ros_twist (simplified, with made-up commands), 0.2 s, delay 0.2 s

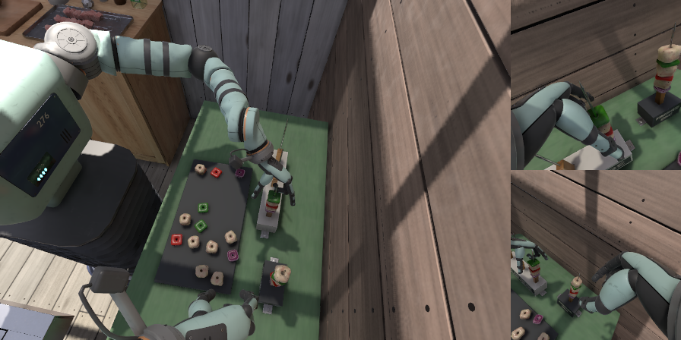R 545 -211 374, -8 41 -91, 98 18 0, 19, tips 13 17 104, 13 62 105, 5 36 62. L 600 31 181, -1 -46 -89, -100 1 0, 60, tips 13 10 104, 13 -89 104, 6 -37 62. Base. Camera 566 -229 751, -4 51 -86, 98 17 6

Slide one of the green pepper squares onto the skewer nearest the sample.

right_twist: {linear: {x: 0.000, y: 0.000, z: 0.000}, angular: {x: 0.00, y: 0.00, z: 0.00}}
right_gripper: {position: 0.019}
right_thumb: {thumb_x: 0.000, thumb_y: 0.000, thumb_z: 0.000}
right_index: {index_x: 0.000, index_y: 0.000, index_z: 0.000}
right_middle: {middle_x: 0.000, middle_y: 0.000, middle_z: 0.000}
left_twist: {linear: {x: -0.008, y: 0.018, z: 0.026}, angular: {x: 0.07, y: 0.00, z: 0.00}}
left_gripper: {position: 0.059}
left_thumb: {thumb_x: 0.001, thumb_y: -0.015, thumb_z: 0.003}
left_index: {index_x: 0.000, index_y: 0.000, index_z: 0.000}
left_middle: {middle_x: 0.000, middle_y: 0.000, middle_z: 0.000}
cmd_vel: {linear: {x: 0.000, y: 0.000}, angular: {z: 0.00}}
